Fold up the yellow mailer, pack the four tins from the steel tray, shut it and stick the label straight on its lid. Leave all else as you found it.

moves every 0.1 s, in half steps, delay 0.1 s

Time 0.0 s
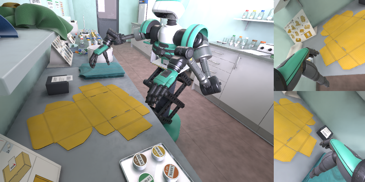C530 R445584477501600500423501436096t515488623i521606624m504606625r487607622l472604602e460557576 L530582382500600501577500563096t515512623i521394624m504394625r487393622l472396602e611584423

hold
B500502498
B499509494
B497518488
R504498497 B496528482
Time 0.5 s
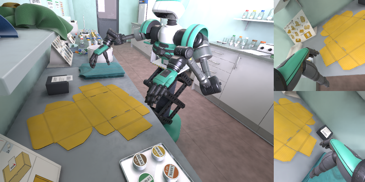C530 R445584477501600500423501437096t515488623i521606624m504606625r487607622l472604602e461557576 L529582382500600500578500562096t515512623i521394624m504394625r487393622l472396602e612584422

B495536476
B495544470
B494549466
B494554463
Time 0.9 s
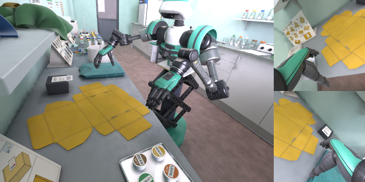C530 R454584476501600500418501442096t515488623i521606624m504606625r487607622l472604602e475557573 L531582374500600500582500557096t515512623i521394624m504394625r487393622l472396602e615584410

B494558461
B494561459
B493561459
B493559459
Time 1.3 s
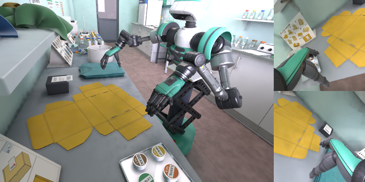C530 R466584472501600500412501452096t515488623i521606624m504606625r487607622l472604602e497557567 L531582363500600501588500547096t515512623i521394624m504394625r487393622l472396602e618584390

L500498502 B494556461
B494552465
B494547469
B495540473
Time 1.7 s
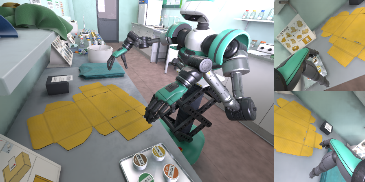C530 R476584468501600500408501461096t515488623i521606624m504606625r487607622l472604602e518557559 L530582353500600501593500538096t515512623i521394624m504394625r487393622l472396602e619584370

B496531479
B497522485
B498513491
hold
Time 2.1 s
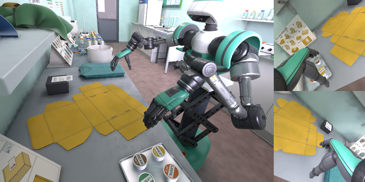C530 R482584465500600500406501467096t515488623i521606624m504606625r487607622l472604602e530557553 L529582347500600501595500532096t515512623i521394624m504394625r487393622l472396602e619584358

hold
hold
hold
R505500495498500498500
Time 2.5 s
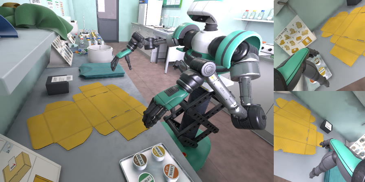C530 R482584466501600500406501467096t515488623i521606624m504606625r487607622l472604602e531557553 L528582348500600500595500532096t515512623i521394624m504394625r487393622l472396602e619584357

R507504489493502493500
R512508483487504488500e500500500
R519512476482506482500e500498500
R526512469477508477500
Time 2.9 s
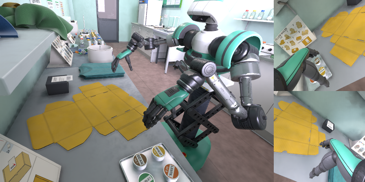C530 R484585463506600494405504469096t515488623i521606624m504606625r487607622l472604602e531557553 L528582347500600501595500532096t515512623i521394624m504394625r487393622l472396602e619584357

R533512460471510470500e500502498
R538512454468512464500e498500500
R542508451465516457500e498500500
R547502445460522449500e500504498
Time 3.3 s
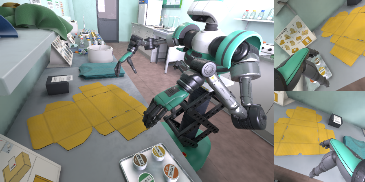C530 R492587454527593473406520473096t515488623i521606624m504606625r487607622l472604602e531557552 L528582347500600501595500532096t515512623i521394624m504394625r487393622l472396602e619584357

R549492441457528440500e500502498
R550484440456532432500e500502498
R546474439457534426500e498504498
R537464440457540418500e498504496
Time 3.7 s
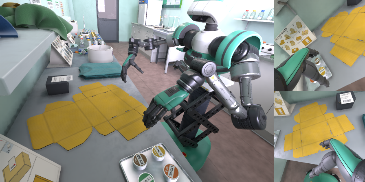C530 R503584440552562442417553481096t515488623i521606624m504606625r487607622l472604602e531558552 L528582347500600500595500532096t515512623i521394624m504394625r487393622l472396602e619584357

R527454443459544408500e498504496
R514446447460548400500e500504496
R500442454463550393500e500504496
R481438459464552385500e498504496
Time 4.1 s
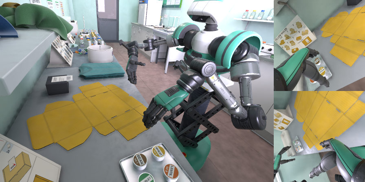C530 R508573428551505414460590481096t515488623i521606624m504606625r487607622l472604602e530558551 L528582347500600501595500532096t515512623i521394624m504394625r487393622l472396602e619584357

R462436465464552377500e499504494
R443438471465552373500e499504494
R430438479465552371500e497502494
R419442486464552367500e495502493
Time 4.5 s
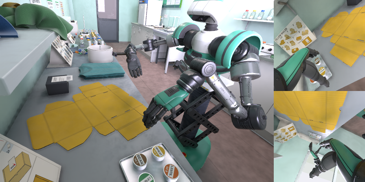C530 R497558420499459409531587461096t515488623i521606624m504606625r487607622l472604602e530559549 L528582347500600500595500532096t515512623i521394624m504394625r487393622l472396602e619584357

R410446493460552364500e495500491
R409450501458552368500e493496489
R416456510456552378500
R430464516459550388500
